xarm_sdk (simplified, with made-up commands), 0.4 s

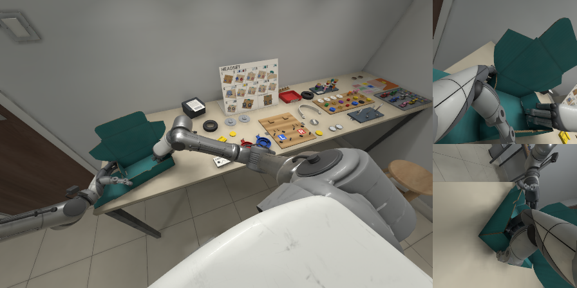R 612 -74 32, 42 -5 -91, -3 100 -7, 35, tips 15 26 134, 25 77 135, 7 78 135, -11 43 68. L 614 98 64, 5 -96 -26, -98 -11 19, 104, tips 6 36 118, 25 -134 120, 7 -133 121, -12 -136 115. Base. Camera 118 -43 626, 54 -37 -76, -56 -83 0
right.set_servo_cartesian([611.9, -73.6, 32.3, -175.4, 24.7, -176.6])
right.set_gripper_position(289)
right.move_thumb(14.6, 26.4, 133.7)
right.move_index(25.5, 77.3, 135.4)
right.move_middle(6.8, 78.3, 134.8)
right.move_ring(-10.9, 43.4, 68.5)
left.set_servo_cartesian([613.8, 97.8, 63.7, 144.9, -71.1, -50.1])
left.set_gripper_position(850)
left.move_thumb(6.0, 35.7, 117.6)
left.move_index(24.6, -134.2, 119.7)
left.move_middle(6.8, -133.2, 120.9)
left.move_ring(-11.7, -136.0, 115.1)
base.move(0.0, 0.0, 0.0)

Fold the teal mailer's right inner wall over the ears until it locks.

right.set_servo_cartesian([613.3, -77.9, 30.6, -176.6, 25.2, -176.1])
right.set_gripper_position(106)
right.move_thumb(15.1, 34.9, 132.2)
right.move_index(24.6, 72.1, 134.8)
right.move_middle(6.8, 73.1, 134.1)
right.move_ring(-10.9, 44.4, 66.5)
left.set_servo_cartesian([614.5, 97.0, 59.2, 146.1, -71.8, -51.4])
left.move_thumb(6.0, 29.5, 120.6)
left.move_index(24.6, -131.3, 121.6)
left.move_middle(6.6, -133.0, 120.8)
left.move_ring(-10.6, -136.0, 115.1)
